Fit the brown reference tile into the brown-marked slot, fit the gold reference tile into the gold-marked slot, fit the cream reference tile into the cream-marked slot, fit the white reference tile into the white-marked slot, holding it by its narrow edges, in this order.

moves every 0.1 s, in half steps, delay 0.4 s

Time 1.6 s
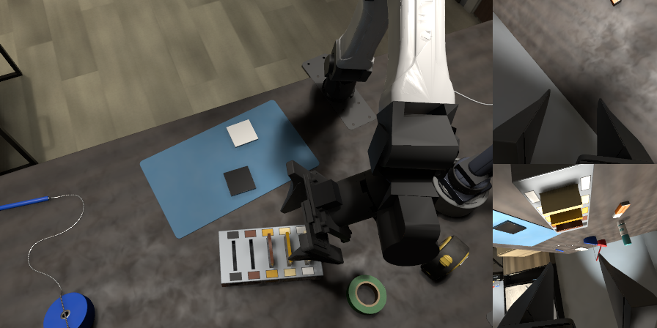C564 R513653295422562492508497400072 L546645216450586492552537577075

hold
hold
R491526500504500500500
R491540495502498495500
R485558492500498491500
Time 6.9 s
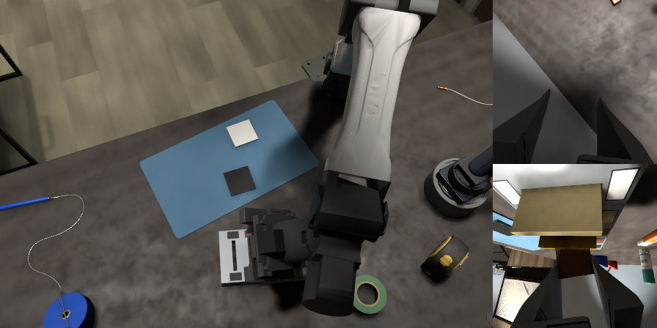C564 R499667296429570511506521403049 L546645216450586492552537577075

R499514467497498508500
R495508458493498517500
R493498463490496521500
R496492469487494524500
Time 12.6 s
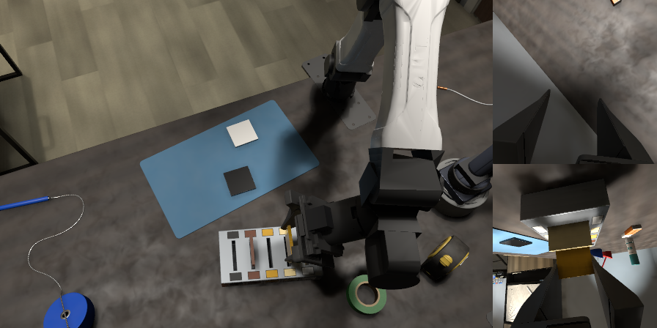C564 R512664298426567501506508400049 L546645216450586492552537577075

R479522490514502493500
R487516491
R492512493
R496510496
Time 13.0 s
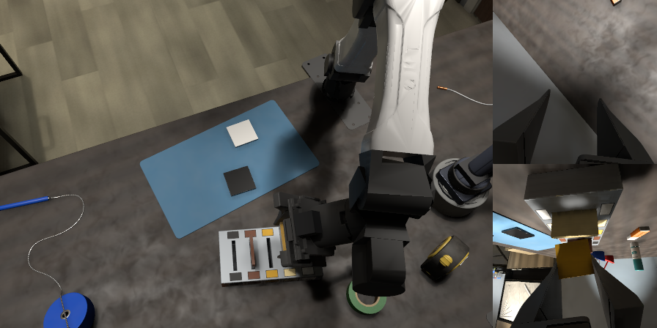C564 R509664298429570508507518402049 L546645216450586492552537577075

hold
hold
hold
R492510497503502496500
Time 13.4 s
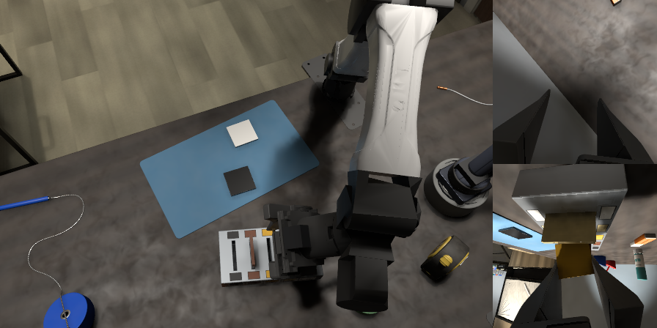C564 R507666297429570511506521403049 L546645216450586492552537577075

R487514495504504498500
R487520495
R487522495505504497500
R487518495
R484514495504504498500
R482514495
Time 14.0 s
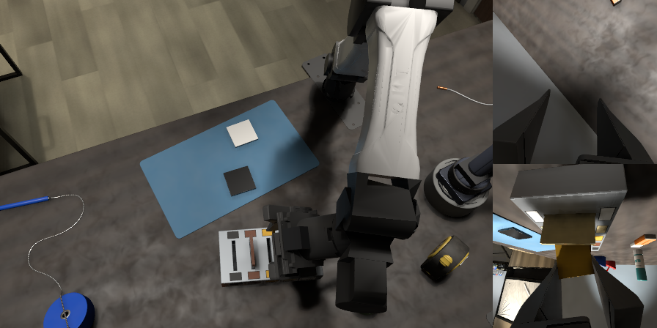C564 R507666297430570512505522403049 L546645216450586492552537577075

R484514495502504499500
R495514489502500499500
R505514479500496500500
R503506465495496509500
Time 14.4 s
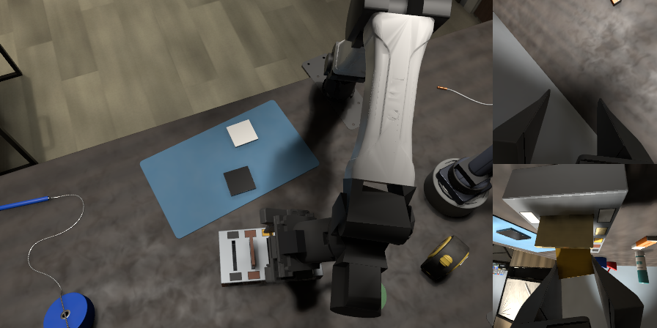C564 R506667296430570513504522403049 L546645216450586492552537577075

R498500454489496519500
R495498458485498523500
R496496469484496526500
R496500469473496522500
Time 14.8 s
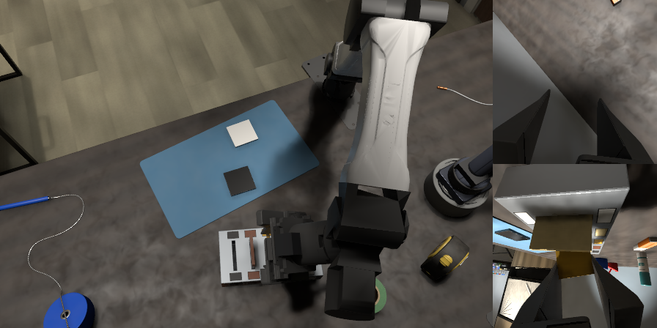C564 R505668296430570514504523403049 L546645216450586492552537577075

R497510468466496517500
R493514472455498509500
R490516476448502499500
R490526485451502495500
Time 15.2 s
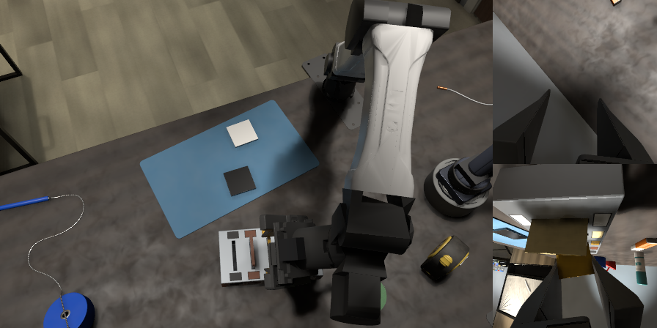C564 R506668295426566512506524403049 L546645216450586492552537577075

R494532492459502494500
R494534501471502492500
R496524506484500495500
R497516508
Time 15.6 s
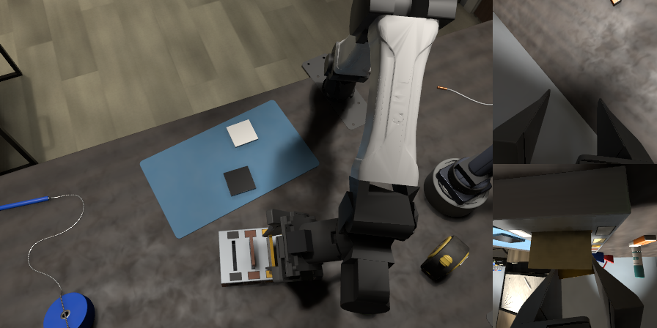C564 R505670296423563504505513401049 L546645216450586492552537577075

R497512508
R497510508
hold
hold
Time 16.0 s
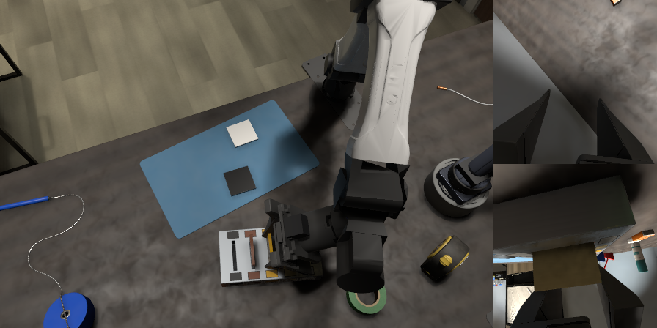C564 R505673297423564497505501400049 L546645216450586492552537577075

R497510508499502494523
hold
hold
hold
R500508504500500496500
